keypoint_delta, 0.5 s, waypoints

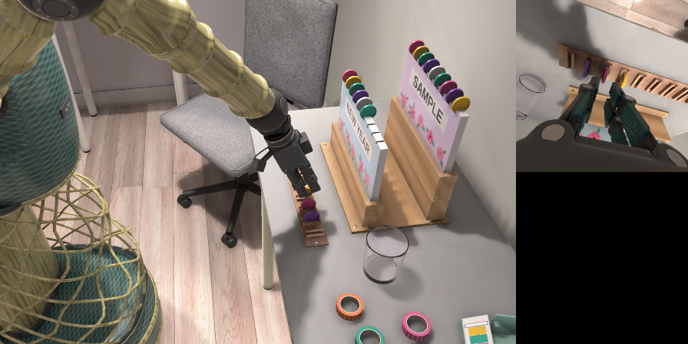R 98 778 825, 39 92 5, -13 0 99, 20. Camera 874, -1 67 74, 100 2 0

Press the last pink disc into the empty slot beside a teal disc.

R500516500
